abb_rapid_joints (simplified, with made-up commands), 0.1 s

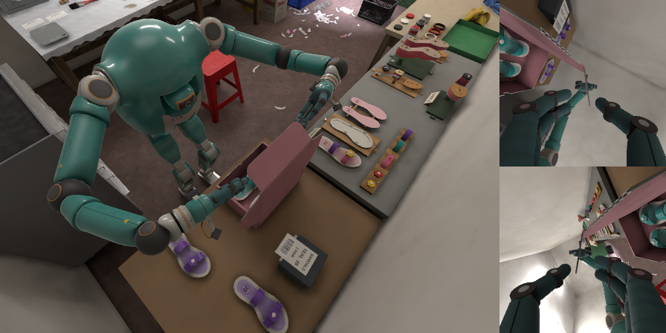R joints 77 66 -34 78 -31 60 -47, 610 -146 1091, 15 98 -12, -40 -5 -92, 34, tips 0 -26 146, 12 25 147, -12 25 147. L joints 68 58 -14 82 -51 66 -32, 604 151 1090, 19 -97 -14, 42 -5 91, 35, tips 0 27 145, 12 -24 146, -12 -25 147. Torso joints 409. Base. Camera 803 -327 1627, -34 38 -86, 73 68 1
T_ROB_R: MoveAbsJ [76.7,66.0,-34.0,78.3,-30.5,60.3,-46.7], v10, fine, tool0;
T_ROB_R: g_MoveTo 34.0;
T_ROB_R: Set_thumb [0.0,-26.1,145.7];
T_ROB_R: Set_index [11.5,24.6,146.8];
T_ROB_R: Set_middle [-11.5,25.4,146.9];
T_ROB_L: MoveAbsJ [68.4,57.5,-13.7,82.2,-50.8,65.6,-32.4], v10, fine, tool0;
T_ROB_L: g_MoveTo 34.7;
T_ROB_L: Set_thumb [0.0,27.2,145.0];
T_ROB_L: Set_index [11.5,-24.5,146.3];
T_ROB_L: Set_middle [-11.5,-24.6,146.6];
Set_torso [409.1];
Set_base [0.0,0.0,0.0];

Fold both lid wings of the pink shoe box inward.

T_ROB_R: MoveAbsJ [81.7,65.1,-34.6,69.7,-36.3,70.9,-57.9], v400, fine, tool0;
T_ROB_R: g_MoveTo 34.8;
T_ROB_R: Set_thumb [0.0,-26.6,145.6];
T_ROB_R: Set_index [11.5,25.2,146.7];
T_ROB_R: Set_middle [-11.5,25.4,146.5];
T_ROB_L: MoveAbsJ [73.6,58.2,-14.5,74.4,-53.8,75.6,-46.3], v400, fine, tool0;
T_ROB_L: Set_thumb [0.0,27.3,145.1];
T_ROB_L: Set_index [11.5,-25.1,146.2];
T_ROB_L: Set_middle [-11.5,-25.3,146.5];
Set_base [0.0,0.1,0.0];
